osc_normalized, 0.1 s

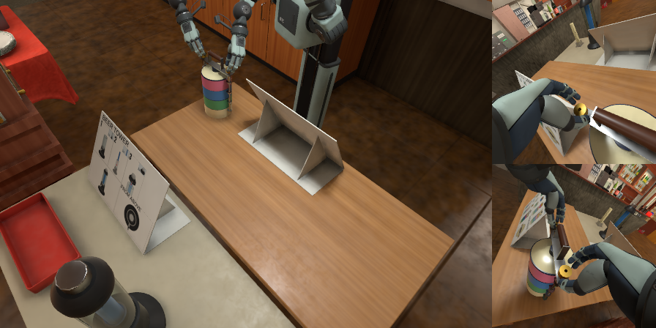R 528 -9 268, -34 16 -93, 37 93 2, 32, tips 13 17 104, 20 62 105, 5 61 105, -8 34 55. L 477 137 265, 37 -7 -93, -22 -98 -1, 32, tips 13 -17 105, 20 -61 105, 5 -61 105, -9 -34 55. Base. Camera 929 1106 979, -31 -55 -77, -89 46 2

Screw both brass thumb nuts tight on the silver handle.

[-0.002, 0.005, 0.001, 0.000, -0.001, 0.024, 0.21, 0.000, 0.000, 0.000, 0.000, 0.000, 0.000, 0.000, 0.000, 0.000, 0.000, 0.000, 0.000, 0.000, -0.002, 0.003, 0.002, -0.002, 0.025, 0.20, 0.000, 0.000, 0.000, 0.000, 0.000, 0.000, 0.000, 0.000, 0.000, 0.000, 0.000, 0.000, 0.000, 0.000, 0.000]
